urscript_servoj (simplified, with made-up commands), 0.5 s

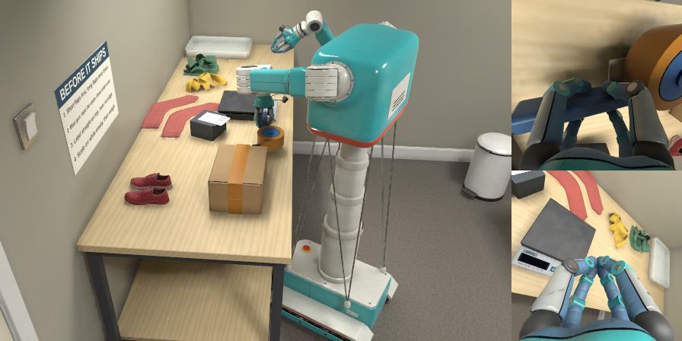R joints 31 34 -7 129 34 -96 114, 504 -251 297, 75 20 -63, 26 -97 1, 2, tips 0 -8 124, 6 0 125, 0 7 125, -6 0 124. L joints 79 6 -86 64 88 -89 58, 397 -1 63, -19 22 -96, -94 24 24, 27, tips 0 19 123, 19 0 122, 0 -21 122, -22 0 122. Torso joints 505. Base. Camera -483 1493 997, 44 -71 -56, -85 -53 1
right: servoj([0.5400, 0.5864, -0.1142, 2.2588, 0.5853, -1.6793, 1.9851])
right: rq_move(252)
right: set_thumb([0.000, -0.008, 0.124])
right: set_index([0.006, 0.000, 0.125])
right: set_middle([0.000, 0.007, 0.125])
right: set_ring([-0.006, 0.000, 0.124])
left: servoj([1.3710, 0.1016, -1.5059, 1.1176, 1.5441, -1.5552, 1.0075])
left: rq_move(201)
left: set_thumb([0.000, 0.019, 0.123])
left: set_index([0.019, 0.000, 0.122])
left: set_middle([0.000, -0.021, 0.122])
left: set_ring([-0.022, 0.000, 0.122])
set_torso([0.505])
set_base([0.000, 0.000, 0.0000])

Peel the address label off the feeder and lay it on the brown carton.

right: servoj([0.5417, 0.5861, -0.1148, 2.2585, 0.5852, -1.6806, 1.9857])
right: rq_move(255)
right: set_thumb([0.000, -0.004, 0.121])
right: set_index([-0.001, 0.000, 0.121])
right: set_middle([0.000, -0.001, 0.120])
right: set_ring([0.001, 0.000, 0.120])
left: servoj([1.3275, 0.0320, -1.5594, 0.9753, 1.5455, -1.5119, 0.9226])
left: rq_move(230)
left: set_thumb([0.000, 0.004, 0.115])
left: set_index([-0.004, -0.001, 0.108])
left: set_middle([-0.001, 0.002, 0.110])
left: set_ring([0.002, -0.001, 0.108])
set_base([0.000, 0.000, 0.0001])
